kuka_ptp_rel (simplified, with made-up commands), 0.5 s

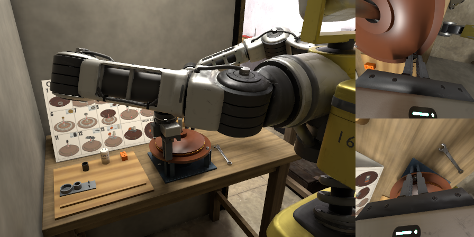R joints 95 -6 -121 57 -67 68 105, 509 37 91, 0 0 -100, -75 -66 0, 13. L joints 98 49 -118 116 -94 68 -29, 379 195 90, -1 0 -100, -99 10 1, 10. Torso joints 431. Base. Camera -253 493 542, 80 -42 -42, -47 -88 -1

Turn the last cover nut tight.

R: PTP_REL {A1 -0.35, A2 0.10, A3 0.63, A4 -0.18, A5 -0.80, A6 0.37, A7 -1.34}
R: GRIP(7.1)
L: PTP_REL {A1 -0.01, A2 -0.02, A3 -0.01, A4 -0.05, A5 0.02, A6 -0.01, A7 -0.04}
L: GRIP(7.2)
